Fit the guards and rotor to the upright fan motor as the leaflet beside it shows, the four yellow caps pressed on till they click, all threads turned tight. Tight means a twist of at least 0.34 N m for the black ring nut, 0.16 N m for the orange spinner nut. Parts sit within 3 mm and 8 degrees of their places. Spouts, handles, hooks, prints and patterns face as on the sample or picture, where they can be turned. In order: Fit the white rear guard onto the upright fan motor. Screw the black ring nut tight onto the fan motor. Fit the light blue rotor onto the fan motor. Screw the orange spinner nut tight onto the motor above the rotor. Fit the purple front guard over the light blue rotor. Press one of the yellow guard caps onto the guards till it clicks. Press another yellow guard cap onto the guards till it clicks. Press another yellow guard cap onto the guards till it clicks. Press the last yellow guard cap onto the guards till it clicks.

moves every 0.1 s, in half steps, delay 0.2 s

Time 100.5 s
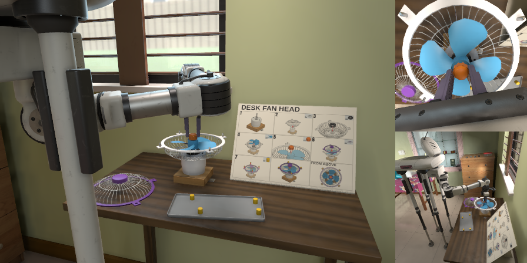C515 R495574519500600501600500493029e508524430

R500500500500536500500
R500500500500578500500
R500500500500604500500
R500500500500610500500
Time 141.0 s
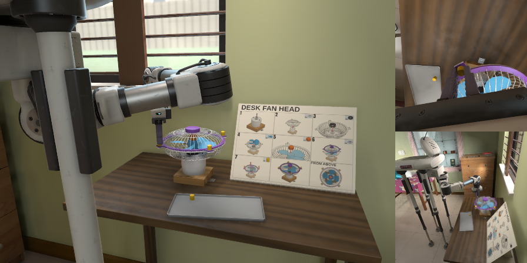C515 R466576505500600501484499599014e508517425

hold
R500496500
hold
hold
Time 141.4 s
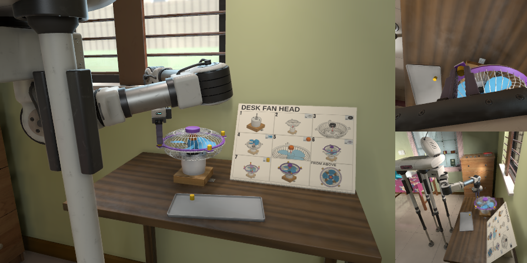C515 R466576505500600500484500599014e508516425

R500500500
hold
hold
hold
R500500500500500500520
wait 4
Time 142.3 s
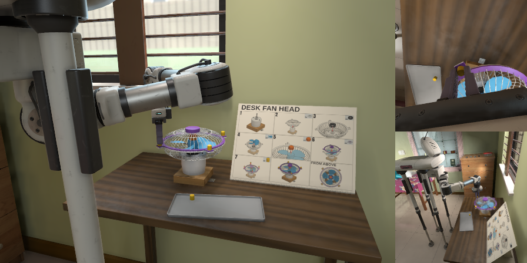C515 R466576505500600500484500599027e508516425

hold
R500492500
R500474500
R506454495500506500500
R518434481501520501500
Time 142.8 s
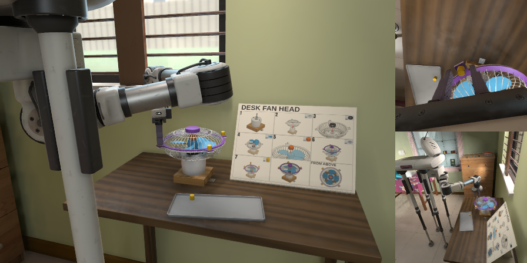C515 R466574505500600500484500599034e508515425

R537434461501534501500
R561464433503544503500
R577502416501548504500
R583528410503552506500e494530372
